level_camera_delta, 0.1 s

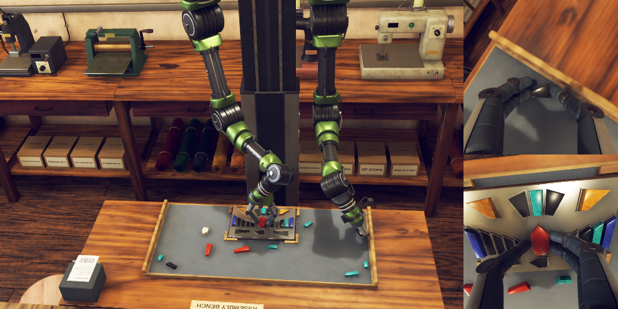R 14 1449 1479, 0 100 0, 99 0 -11, 30, tips 0 -25 146, 12 22 146, -12 22 147. L 368 1460 1417, 36 91 23, 35 10 -93, 28, tips 0 23 145, 12 -22 147, -12 -22 147. Base. Camera 2356, -4 61 79, 100 7 0

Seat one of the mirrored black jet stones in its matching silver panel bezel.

R500499500500500500503t500498500i500502500m500503500 L499503501501500501484t500497499i500502499m500503499 B500500500
